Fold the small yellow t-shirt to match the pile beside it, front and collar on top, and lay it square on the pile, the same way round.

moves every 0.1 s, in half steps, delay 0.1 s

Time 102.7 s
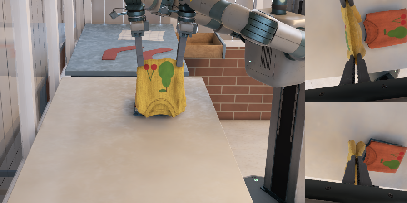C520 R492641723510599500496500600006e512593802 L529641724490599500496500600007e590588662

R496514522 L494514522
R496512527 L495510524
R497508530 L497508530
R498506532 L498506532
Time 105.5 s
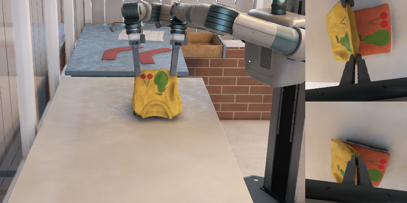C520 R489663763511597478496523597006e501613859 L525663764490597476497523597007e564589702

R501526536488500501500 L501528534489500499500
R501526534489500499500 L503528535489500499500
R501526534489500499500 L503528535489500499500
R502526532489500499500 L501526534488500501500
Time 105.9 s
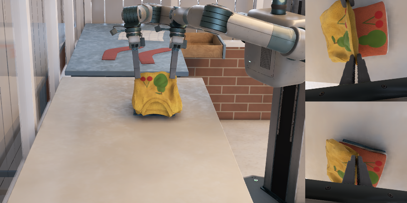C520 R488669769512595470497530595006e504618871 L525669770491595470497530595007e560592713

R501526534489500499500 L501524534488500501500
R502524532489500499500 L502524532488500501500
R503522530489500499500 L501524529489500499500
R501520529488500501500 L502522528491500500500
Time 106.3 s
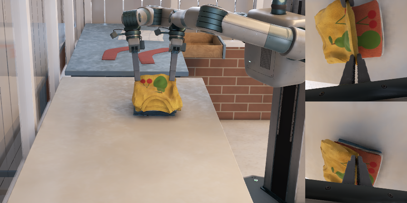C520 R488673774512593466497535594006e505621878 L525673775491593464497535593007e558593720

R502520528491500500500 L502520528491500500500
R502520528491500500500 L502520528491500500500
R503518526491500500500 L503520526491500500500
R502518523491500500500 L502518523491500500500
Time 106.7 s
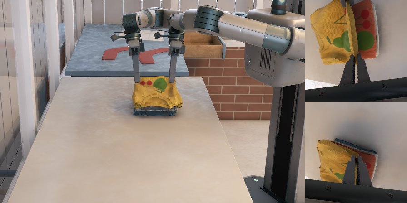C520 R488677779512591460497541591006e509625887 L525677781491591459497541591007e556596731

R502516523491500500500 L502516523493500501500
R501516521491500500500 L503516521493500501500
R501514521 L501514521493500501500e491544529
R501512516494500499500 L502512519493500501500e487570518
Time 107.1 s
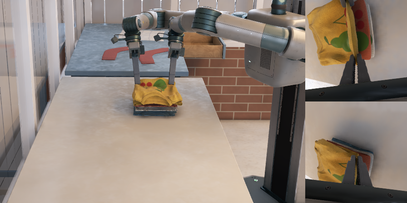C520 R488680783512589456497545589006e511627891 L525680784491589456497544590007e556598735

R501508512 Le489562510
L503504504
R504498502499500502500
hold
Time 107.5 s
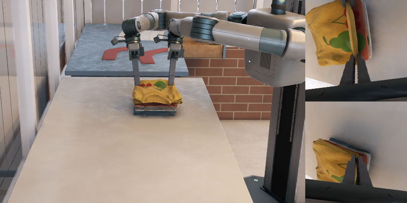C520 R488682785513588454497547588006e513628894 L524682786491588453497547588007e554607738

hold
hold
hold
hold
L504498497
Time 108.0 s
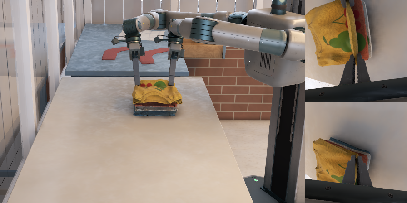C520 R488682785512588454497547588006e513628894 L525682786491588453497547588007e554607738

hold
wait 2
R502500505504500500500 L503498504503500499500
R502500510506500501514 L502500510507500499513e502492496
R501498512509500500500 L501498512509500500500
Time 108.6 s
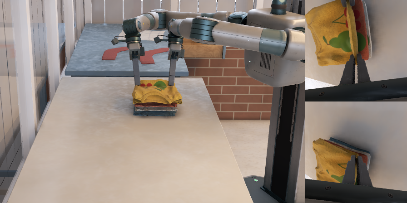C520 R488682786512588455497546589012e513628894 L525682786491588454497546589010e554607737

R501494512511500501512 L501494512511500501512
R502490514513500502500 L502492514513500502500
R503488517515500501512 L501488516515500501512
R503484521520500501500 L501486521520500501500
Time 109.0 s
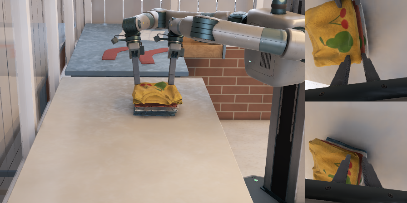C520 R488681788512591460497541591044e512626893 L524681789491591459497541591043e554606735

R501482525524500501508 L501482525524500501508
R502474528526500501500 L502474528526500501500
R501466529529500500504 L501466529528500502504
R502452528530500501500 L503454526530500501500
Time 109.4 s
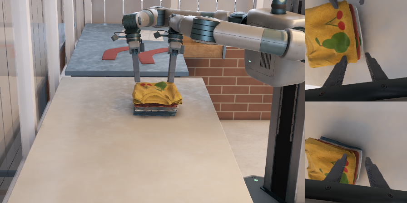C520 R488679791511595470497531595052e511624890 L524679792491595469497531595052e554606732

R501440521530500501504 L502442523530500501504
R502424510530500501500 L502426510530500501500
R503412499529498500506e478440434 L503412499528500502506
R504404487526500501500e480432426 L503404484524500501500
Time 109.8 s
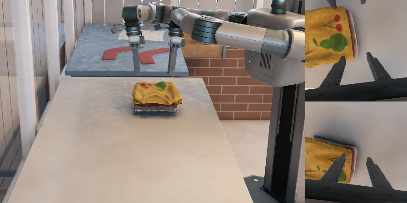C520 R488670795511598486497515599060e508617884 L524671796490598485497514599060e555604724

R506402474521500501504 L504402473520500501504
R505408467515500501500e489434430 L505408467513500500500
R504418464e495432440 L505418467509500500500e518462458
R505436471504500500500e500444458 L505438471
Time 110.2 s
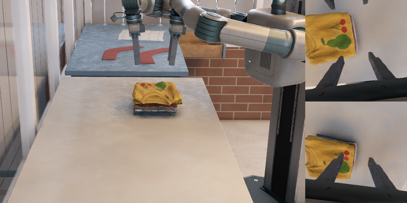C520 R488654791511599499497502600070e505603870 L524654792490599498497502600070e558597713

R503454479 L503456479
R503474488 L503474488
hold
hold
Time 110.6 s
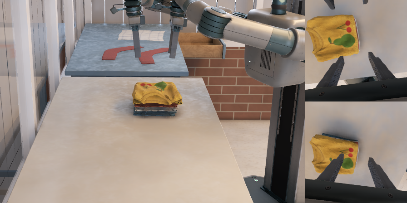C520 R488647788511599500497500600070e505598867 L524647789490599499497500600070e560594711

hold
hold
hold
R504490495502500501513 L506490496500500500513
R506482492502500501524 L510484494500500500524
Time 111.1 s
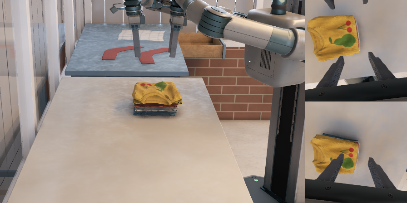C520 R488646788511599500497500600081e505598867 L525646789490599499496500600078e560594711

R508474488e502482487 L514474489
R508468488500500500511e504474487 L518468486502500501511
R509464486 L520464485
R509462486500500500511 L522462486500500500512
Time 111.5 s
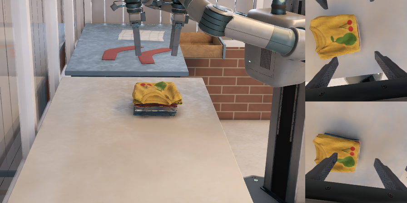C520 R489642786511599501497500600105e506594865 L527642787490599500496500600105e561591709

R510460485e504474482 L521462488e516464490
R509462486500500500512e505470485 L519464487500500500511e521450488
R508466488 L519466487e521452488
R509472491 L517470488
